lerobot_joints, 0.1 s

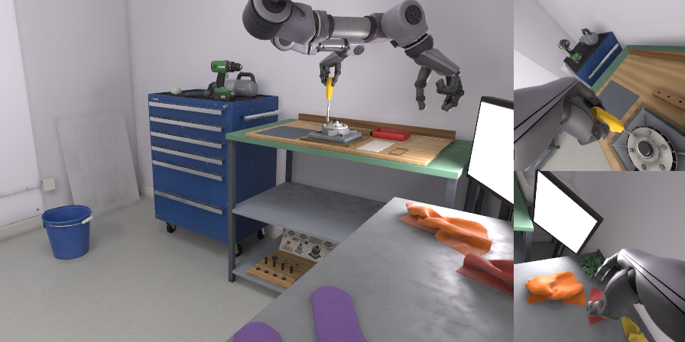R joints -21 28 114 11 -57 26, 380 -400 1120, 0 0 -100, 98 -18 0, 41, tips 15 19 124, 23 75 126, 5 75 125, -11 40 66, -27 38 59. L joints 12 12 78 -22 -109 110, 396 455 1105, -6 -3 -100, 50 -87 0, 19, tips 15 -28 124, 22 -64 125, 5 -62 125, -12 -43 56, -28 -40 50. Torso joints 795. Base. Camera -206 -1330 1243, 15 95 -29, 99 -15 1
{"right_j1.pos": -21.3, "right_j2.pos": 27.8, "right_j3.pos": 114.5, "right_j4.pos": 10.6, "right_j5.pos": -56.6, "right_j6.pos": 25.7, "right_grip.pos": 43, "right_thumb_x.pos": 14.9, "right_thumb_y.pos": 18.5, "right_thumb_z.pos": 124.5, "right_index_x.pos": 23.0, "right_index_y.pos": 74.9, "right_index_z.pos": 125.7, "right_middle_x.pos": 5.0, "right_middle_y.pos": 75.0, "right_middle_z.pos": 125.4, "right_ring_x.pos": -11.3, "right_ring_y.pos": 40.1, "right_ring_z.pos": 66.0, "right_little_x.pos": -27.0, "right_little_y.pos": 37.5, "right_little_z.pos": 59.4, "left_j1.pos": 12.2, "left_j2.pos": 11.5, "left_j3.pos": 78.0, "left_j4.pos": -21.6, "left_j5.pos": -109.5, "left_j6.pos": 110.2, "left_grip.pos": 20, "left_thumb_x.pos": 14.9, "left_thumb_y.pos": -28.5, "left_thumb_z.pos": 124.3, "left_index_x.pos": 22.0, "left_index_y.pos": -64.1, "left_index_z.pos": 125.1, "left_middle_x.pos": 5.0, "left_middle_y.pos": -61.6, "left_middle_z.pos": 124.9, "left_ring_x.pos": -11.8, "left_ring_y.pos": -42.8, "left_ring_z.pos": 55.7, "left_little_x.pos": -27.7, "left_little_y.pos": -40.1, "left_little_z.pos": 50.5, "t1.pos": 794.6, "forward.pos": 0.0, "left.pos": 0.0, "turn_left.pos": 0.0}

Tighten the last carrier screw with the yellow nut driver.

{"right_j1.pos": -21.3, "right_j2.pos": 27.8, "right_j3.pos": 114.5, "right_j4.pos": 10.6, "right_j5.pos": -56.7, "right_j6.pos": 25.7, "right_grip.pos": 43, "right_thumb_x.pos": 14.5, "right_thumb_y.pos": 18.4, "right_thumb_z.pos": 124.8, "right_index_x.pos": 23.3, "right_index_y.pos": 75.1, "right_index_z.pos": 125.7, "right_middle_x.pos": 5.0, "right_middle_y.pos": 75.7, "right_middle_z.pos": 125.4, "right_ring_x.pos": -11.4, "right_ring_y.pos": 40.1, "right_ring_z.pos": 66.1, "right_little_x.pos": -27.3, "right_little_y.pos": 37.4, "right_little_z.pos": 59.1, "left_j1.pos": 12.1, "left_j2.pos": 11.4, "left_j3.pos": 77.7, "left_j4.pos": -21.6, "left_j5.pos": -109.2, "left_j6.pos": 110.2, "left_grip.pos": 5, "left_thumb_x.pos": 20.6, "left_thumb_y.pos": -64.6, "left_thumb_z.pos": 108.2, "left_index_x.pos": 20.0, "left_index_y.pos": -39.3, "left_index_z.pos": 114.5, "left_middle_x.pos": 5.0, "left_middle_y.pos": -49.2, "left_middle_z.pos": 118.6, "left_ring_x.pos": -11.7, "left_ring_y.pos": -42.8, "left_ring_z.pos": 55.6, "left_little_x.pos": -27.5, "left_little_y.pos": -40.2, "left_little_z.pos": 50.4, "t1.pos": 794.6, "forward.pos": 0.0, "left.pos": 0.1, "turn_left.pos": 0.0}
